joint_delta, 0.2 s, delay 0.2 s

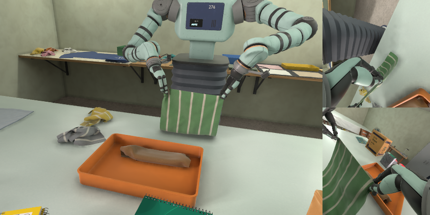R joints 22 33 -31 107 53 -68 47, 462 -107 208, 3 28 -96, 93 34 13, 0, tips 15 37 105, 19 43 106, 5 28 99. L joints 59 50 -71 90 122 -72 -122, 461 128 212, 48 -43 -76, 87 22 43, 0, tips 12 -38 104, 18 -40 105, 4 -39 105. Torso joints 387. Base. Camera 1283 77 470, -90 -22 -37, -25 97 3

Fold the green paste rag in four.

R501535507613568365612500t504537475i495471482m500498498 L522553501595563456556500t506468481i496523487m500511493 B500500500
